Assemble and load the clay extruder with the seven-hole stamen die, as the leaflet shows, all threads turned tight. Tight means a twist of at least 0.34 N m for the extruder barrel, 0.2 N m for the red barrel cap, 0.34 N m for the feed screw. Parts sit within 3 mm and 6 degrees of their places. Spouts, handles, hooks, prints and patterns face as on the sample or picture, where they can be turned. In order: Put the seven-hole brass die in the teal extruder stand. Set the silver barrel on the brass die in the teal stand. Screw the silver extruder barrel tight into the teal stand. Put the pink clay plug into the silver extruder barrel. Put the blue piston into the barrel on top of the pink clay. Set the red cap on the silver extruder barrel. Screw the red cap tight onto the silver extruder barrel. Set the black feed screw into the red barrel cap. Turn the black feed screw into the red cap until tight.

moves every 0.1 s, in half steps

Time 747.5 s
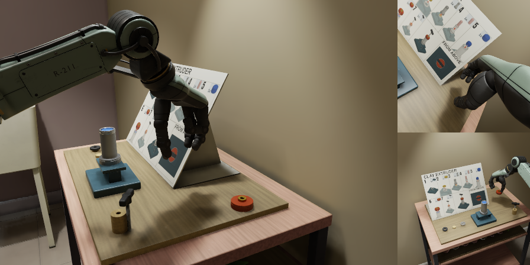C517 R491560417499600500565501576057t519518649i531594650m508594650r487549580e400520353

R587542475500482497500
R584542478499484499500
R578540480499486499500
R572538483500486497500
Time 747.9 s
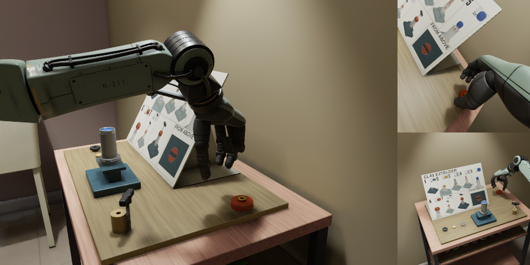C517 R509569412499600500554501584057t519518649i531594650m508594650r487549580e416513354

R560536487501488499500
R548534490501490499500
R531528492
R514520497499498499500
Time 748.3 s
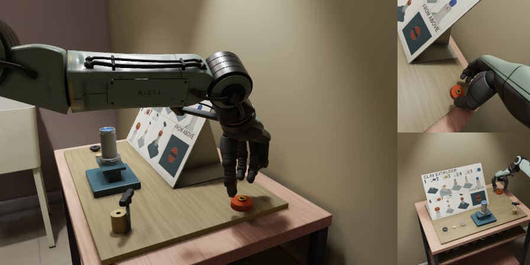C517 R520576409500600500548500588057t519518649i531594650m508594650r487549580e429505355

R503512500
hold
hold
hold
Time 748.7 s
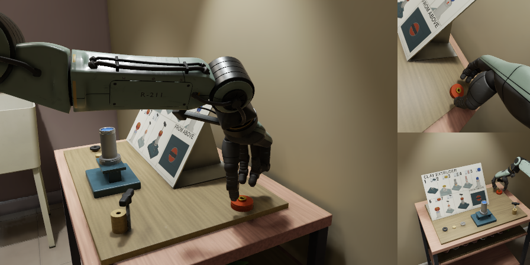C517 R521578409500600500548500588057t519518649i531594650m508594650r487549580e430504355

hold
R500510500
R501518501
R501528501
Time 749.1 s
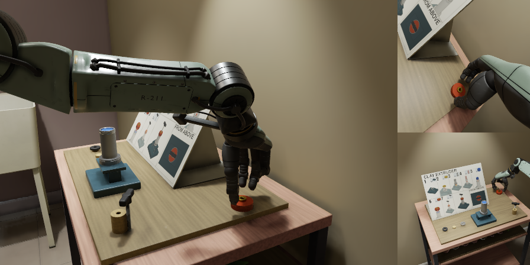C517 R521580409500600500548500588057t519518649i531594650m508594650r487549580e431503356

R501532499
R499528499
R500516500
R500508500
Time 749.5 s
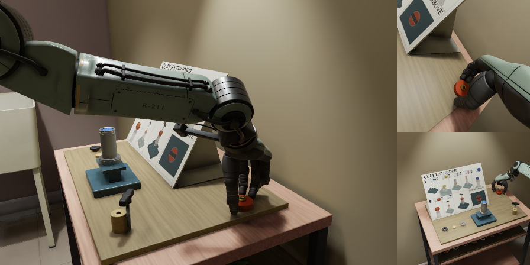C517 R521586409500600500548500588057t519518649i531594650m508594650r487549580e433502356

hold
R500500500
Rt500505500i500498500m500498500
Rt500508500i500495500m500495500
Ri500495500
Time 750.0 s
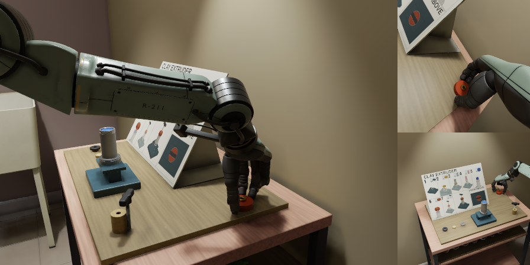C517 R521586409500600500548500588048t519524649i531591650m508591650r487549580e433501356

Rt500505500i500495500m500495500
Rt500504500i500495500m500495500
Rt500504500i500495500m500495500
Rt500499500i500494500m501500500
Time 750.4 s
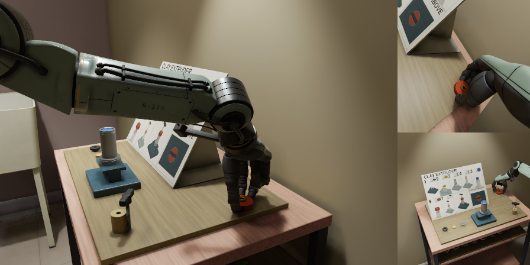C517 R521586409500600500548500588041t519526649i531586650m508587650r487549580e433501356

Rt500505499i500498500m500498500
Rt501511498i499497499m500496499r500500497
Rt501514497i499497499m500495498r500500496
Rt501512497
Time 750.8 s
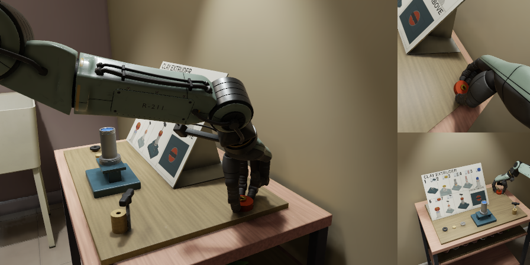C517 R521586409500600500548500588039t519528649i531586650m508587650r487549577e433501356

Rt501512498i500494499m500494498r500500497
Rr500500497
Rm500493499r500500497
Rr500501497
R500498500500498500500i499494499r500501497
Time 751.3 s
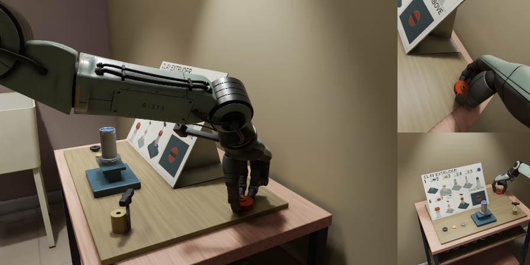C517 R521586409500600500548500588039t520528649i531585650m508587650r487549573e433501356

R494490500
R486478503500494500500r500501497
R462468509500484500500
R440460513500476500500t501514497i499494499m500493498r500501498
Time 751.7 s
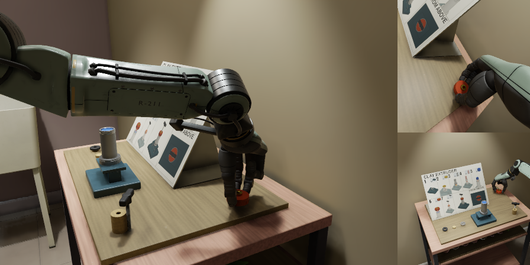C517 R517582410500600500542500591039t520528649i531585650m508587650r487550569e429505355

R423456515500470500500t501515497i499493499r500501498
R412450518500466500500t501517496i499492498m500492497
R408448519501464501500
R408448519500464503500
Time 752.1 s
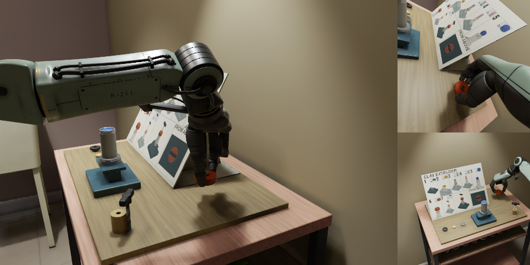C517 R499571414502600500519499598038t520528649i531585650m508586650r487551567e416513354

R409450521500462503500
R409450524500462503500
R415452527500462503500
R419456528500462503500
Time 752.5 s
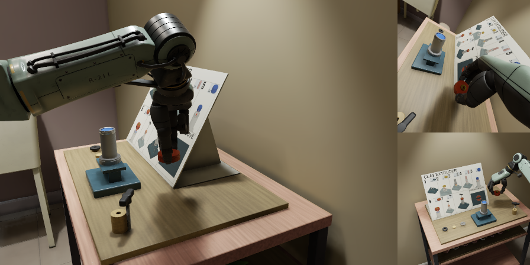C517 R479560419502600500491500600038t520528649i531585650m508586650r487551567e409517354

R424460531500460503500
R429462533500460503500
R434464535500462503500
R437466538500462503500
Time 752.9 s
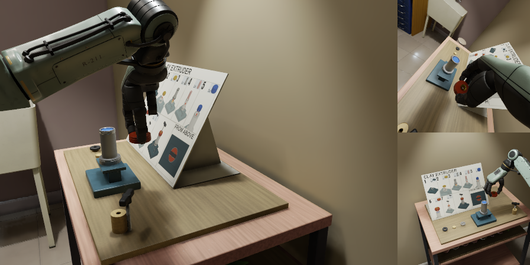C517 R464552425501600501463500593038t520528649i531585650m508586650r487551567e407517358

R441470540500462503500
R444472543499462501500
R447476543499462501500
R448482541500464503500t501515497i499493499m500493498
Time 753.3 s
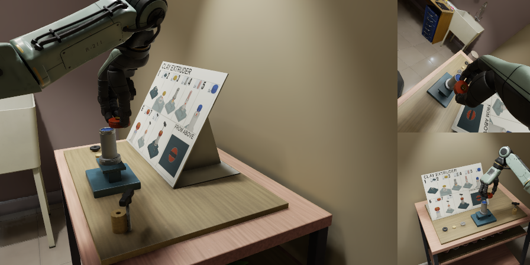C517 R451546434501600500438501578038t520528649i531585650m508586650r487551567e408514365

R457494536500468503500
R466508528501474501500t501516496m500492498
R477516517501484501500
R490518507i499492498
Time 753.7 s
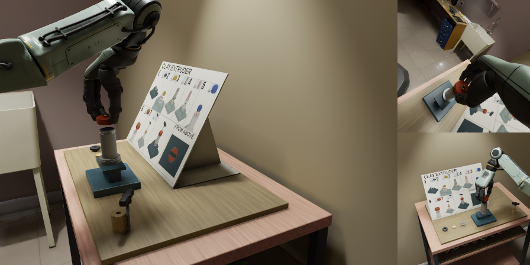C517 R443547441500600500424500565038t520528649i531585650m508587650r487551567e407513370

R499512501t501512498i499494499m500494499
R501506499500500500500t501511498
hold
R500498500
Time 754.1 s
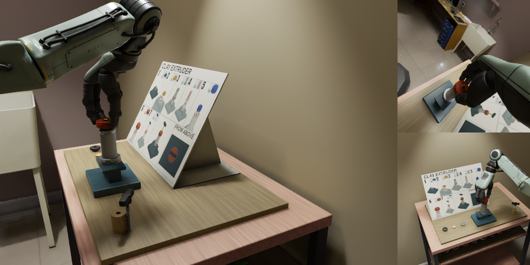C517 R443548441500600500424500565039t520528649i531585650m508587650r487551567e407513370

hold
hold
hold
R500506500
R500510500t500510498i499495499m500495498
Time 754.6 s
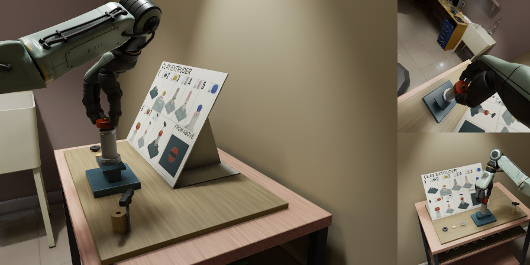C517 R443549441500600500424500565039t520528649i531585650m508587650r487551567e407513370

R499510499
R499510499t500509498i499496499
R500510500
R500506500500502500500m500496499
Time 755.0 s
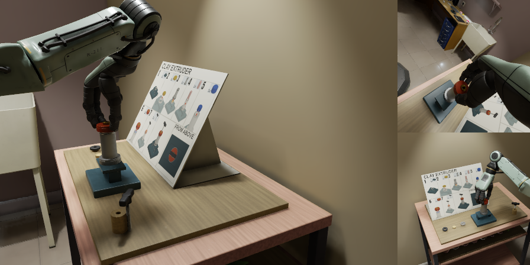C517 R443551441500600500424500565039t519527649i531585650m508586650r487551567e407513370

R499502501500512500500
R499502501500526500500
R500502500501548499500
R500502500501570499500t501511498m500496499
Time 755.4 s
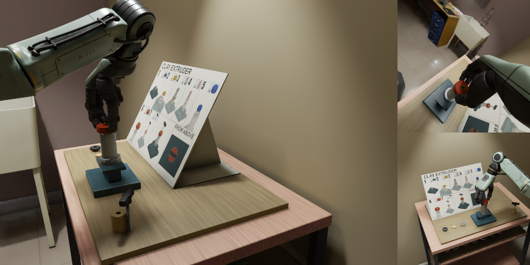C517 R443551441500600500438500579039t520527649i531585650m508586650r487551567e403516366

R500500500500580500500t501512498i499495499
R501500501500582500500m500495499
R501500501500578500500
R500500500501576499500t500511498
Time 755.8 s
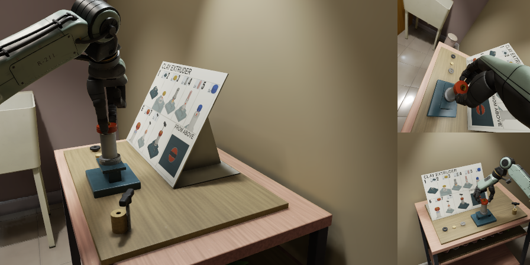C517 R443551441500600500494500600039t520528649i531585650m509586650r487551567e390522356

R500500500501574499500
R500500500501572499500
R500500500500568500500
R500500500500566500500
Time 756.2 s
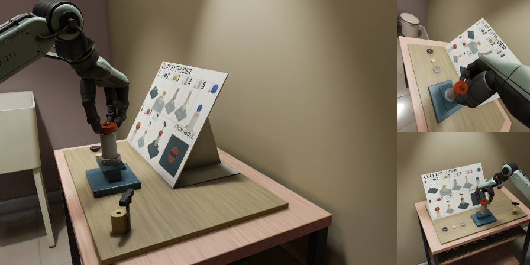C517 R443551441500600500547500588039t520528649i531585650m509586650r487551567e381525351

R501500499499566499500
R501498499499568499500
R501498499499568499500
R501498499500568500500
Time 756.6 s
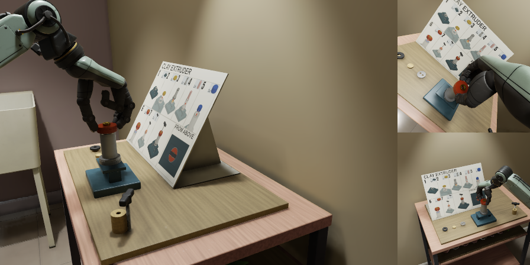C517 R443551441500600499584500554039t520528649i531585650m509586650r487551567e378525352

R501498499500570500500
R501498499500574500500
R501498499499578499500
R501498499499580499500
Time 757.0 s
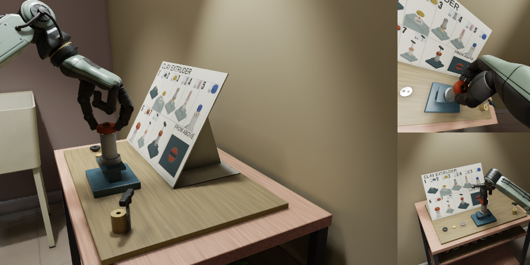C517 R443551441500600500600500501039t520528649i531585650m509586650r487551567e380523362

R501496499500580500500
R500496497500564500500
R500496497499542501500
R500496497499522501500
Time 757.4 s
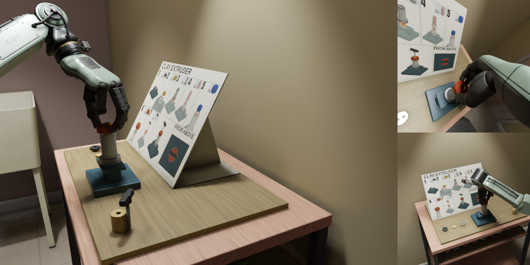C517 R443551441500600500589500455039t520528649i531585650m509586650r487551567e383518374

Rt498511498
R500496497500502500500
hold
hold
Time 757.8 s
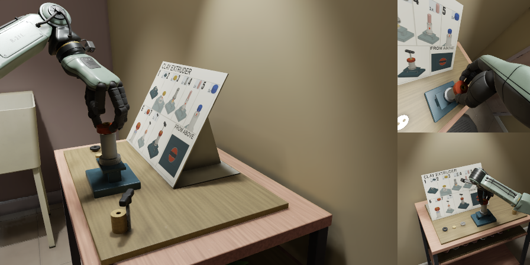C517 R443551441500600500587500451039t520527649i531585650m509586650r487551567e384518375

R500496497500498500500t499508498i500496499m500497499
R499496496500496500500t500502500i500499500m500499500
R499496496500494500500t500499500i500501500m500501500
R500496497500490500500
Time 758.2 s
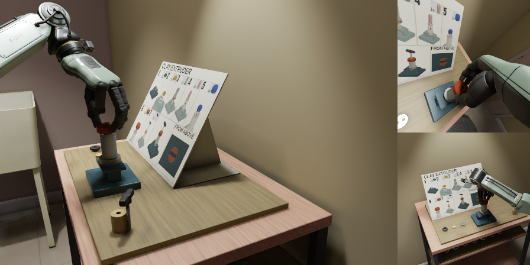C517 R443551441500600499588500453042t520526649i531586650m509587650r487551567e384518375

R499498499500480500500t499500500i500501500m500501500
R499500499500466500500t500499500i500501500m500502500
R500500500500444500500t500497500i500503500m500504500
R501502499501426501500t499495500i500505500m500504500r500499504
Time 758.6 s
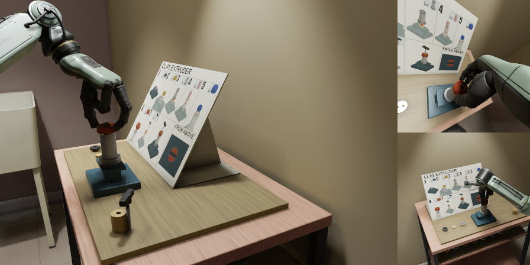C517 R443551441500600499599500484047t520523649i531588650m509590650r487551567e382520368

R500500497501422501500i500503500r500499506
R499500499501422499500r500499506
R500500500501424499500t500500499r500499507
R500500500503426500500r500499506
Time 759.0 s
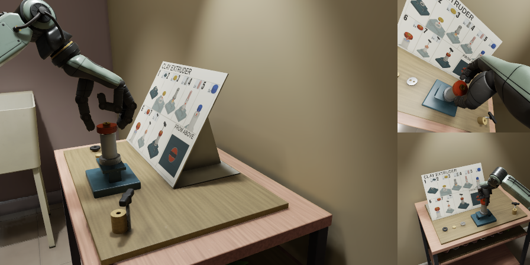C517 R443551441500600499591500541051t520521649i531591650m509591650r487549576e379524356

R500500500503428500500t500501500r500499505
R500500500501430499500r500499503
R500500500500432500500
R500498500501432501500
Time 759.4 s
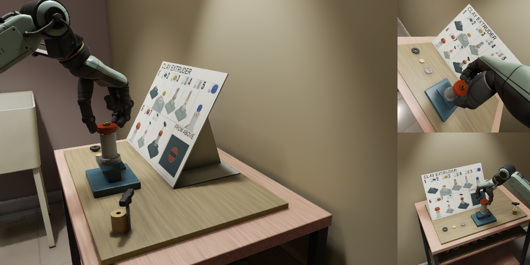C517 R443551440501600499558501581051t520521649i531591650m509591650r487548580e379525351

R501498501501432501500
R501500501501432501500
R500502500501430501500
R500500500501428501500
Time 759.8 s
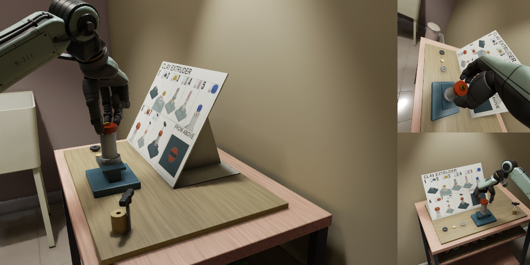C517 R443551441501600500509500600051t520521649i531591650m509591650r487548580e385524353

R500500500500424500500
R500500500499420501500
R500500500499418501500
R501498501499418501500
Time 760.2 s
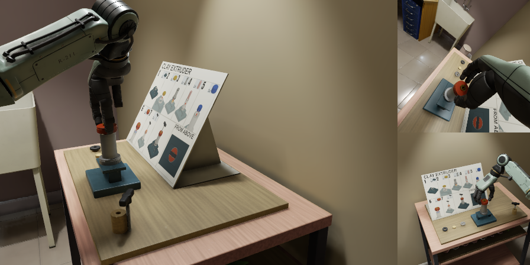C517 R443551441501600500450500587051t520521649i531591650m509591650r487548580e398519362

R500498500499418501500
R500498500500434503500t500504500i500496500m499496500
R500500500499460501500t500505500i500494500m499494500
R500500500499478501500t500505500
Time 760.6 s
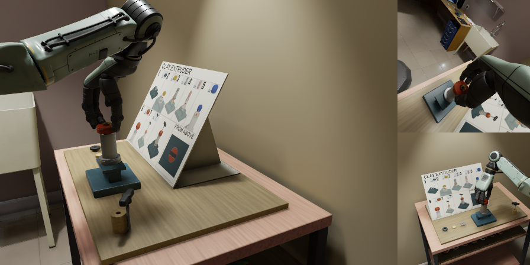C517 R443551441500600501419500559043t520525649i531587650m508587650r487548580e407513370

R499498499499490501500t500505500i500494500m500494500
R499500499500500500500t500501499i499498499m500499499
R500500500500508500500t500505499i499497499m500498499r500500499
R501500499500528500500t500510498i499496499m500496498r500500496
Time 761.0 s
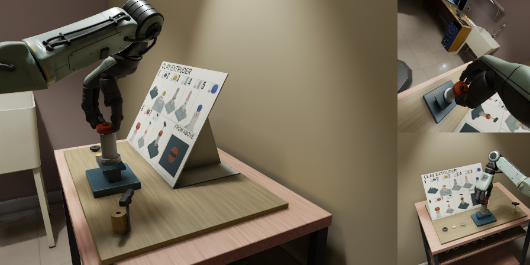C517 R443551441500600500421500561041t519525649i531585650m508586650r487548579e408512371

R500500500500556500500t501511498i499495499
R500500500500572500500i499494499m500495498r500500496
R499500499500578500500m500495499r500500497
R500500500500578500500r500500497
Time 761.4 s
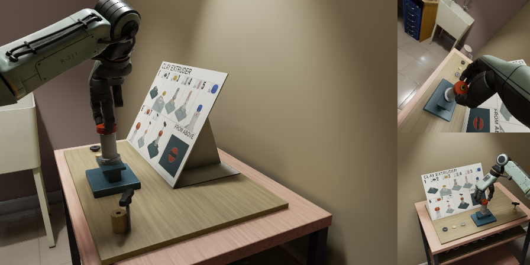C517 R443551441500600500464500593040t519527648i531585650m508586650r487548574e398519362

R500500500501578499500r500500497
R499500499501578499500r500501497
R499500499500576500500
R499500499499574499500r500501497
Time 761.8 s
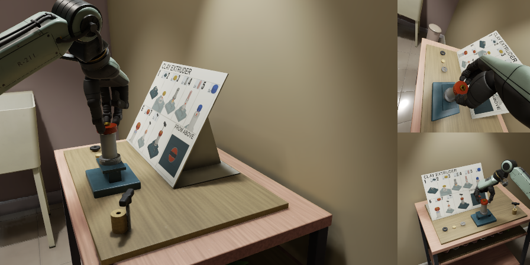C517 R443551441499600500521500598040t519527648i531585650m508586650r487549571e386523354

R500500500499572499500
R499500499499568499500
R499500499500566497500r500501498
R499500499501566499500
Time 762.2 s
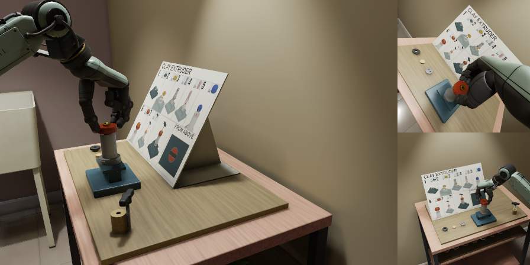C517 R443551441500600500567500574040t520527648i531585650m508586650r487550568e379525350

R499500499500566500500
R499500499497568500500r500501500
R499500499497570500500
R500500500500572500500
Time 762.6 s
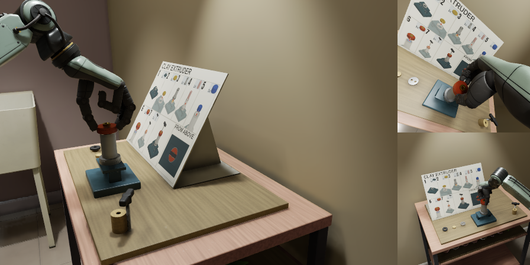C517 R443551441500600500595500530040t520527648i531586650m508586650r487551568e378524354

R499500499500574500500
R499500499499576501500
R500500500499578501500
R500500500497580500500
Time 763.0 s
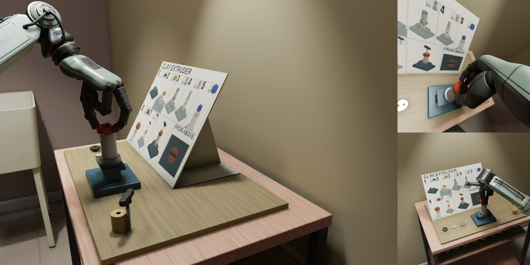C517 R443551441500600500596500472040t520527648i531585650m508586650r487551568e381521367

R499498499497566500500
R499498499499534501500
hold
R499498499500500500500
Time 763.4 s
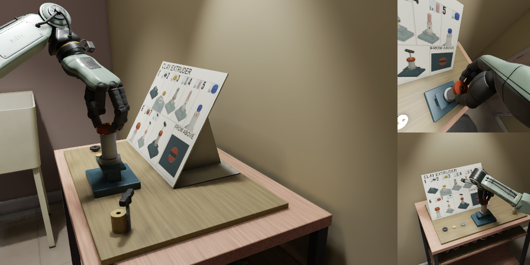C517 R443551441500600500587500451040t520527648i531585650m508586650r487551568e384518375

hold
hold
R500500500500498500500t500505499i500496499m500497499
R499500499500496500500t500501500i500499500m500499500
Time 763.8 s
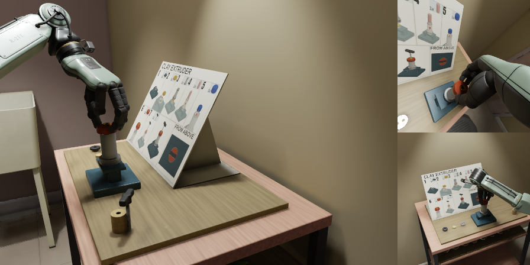C517 R443551441500600500588500452040t520526648i531585650m508586650r487551568e384518375

R499498499500490500500t500499500i500501500m500501500
R500500500500478500500
R500500500500454500500t500499500i500501500m500501500
R500500500500430500500t500499500i500501500m500501500
